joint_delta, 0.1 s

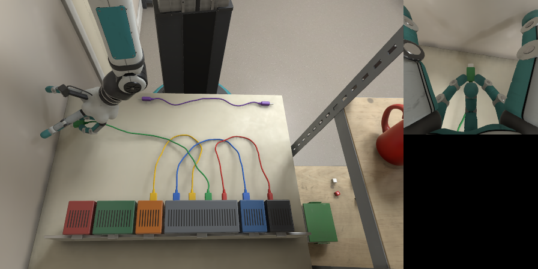R joints 38 63 117 52 -43 144, 355 -406 66, 0 -69 -72, -58 59 -56, 91, tips 0 -124 123, 112 -36 129, 10 10 145, 13 -17 93, -13 -6 146. Torso joints 897. Base. Camera 768 -174 756, -41 13 -90, 19 98 6

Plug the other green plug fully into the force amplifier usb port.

R507463545406495507485t500500499i500500500m490491493r500500500l513508491 B500500500
